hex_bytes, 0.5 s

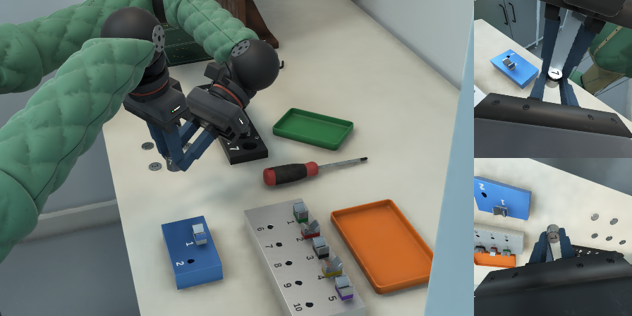R -137 571 862, 13 98 13, -69 0 72, 24. L -129 595 871, -63 47 -62, -70 0 72, 27. Camera 699, -3 57 82, 100 5 0

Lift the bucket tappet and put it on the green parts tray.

7FE7FF7FB7FE8DA801A638007FF801800800800FF9
